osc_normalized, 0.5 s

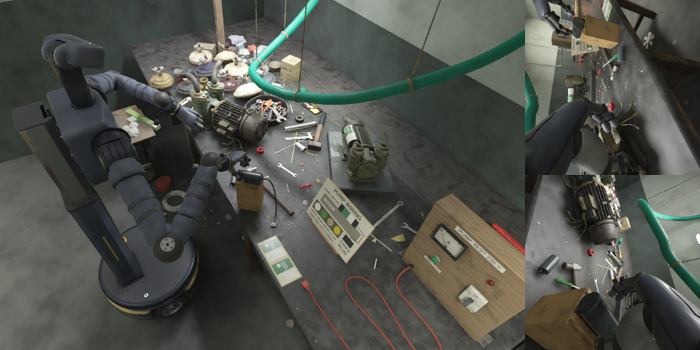R 471 -316 968, 42 -24 -88, 67 73 12, 64, tips 15 8 125, 23 86 126, 6 86 125, -10 40 67, -22 40 60. L 485 130 891, 61 13 -78, -21 98 0, 40, tips 15 -19 124, 24 -74 125, 6 -74 125, -10 -40 66, -21 -39 59. Base. Camera 33 -1117 1932, 37 57 -73, 83 -55 0

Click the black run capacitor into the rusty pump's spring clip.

[0.086, -0.059, -0.165, 0.000, 0.000, 0.000, -0.33, 0.000, 0.000, 0.000, 0.000, 0.000, 0.000, 0.000, 0.000, 0.000, 0.000, 0.000, 0.000, 0.000, 0.000, 0.000, 0.000, 0.000, 0.000, 0.000, 0.000, 0.000, 0.16, 0.000, 0.000, 0.000, 0.000, 0.000, 0.000, 0.000, 0.000, 0.000, 0.000, 0.000, 0.000, 0.000, 0.000, 0.000, 0.000, 0.000, 0.000]
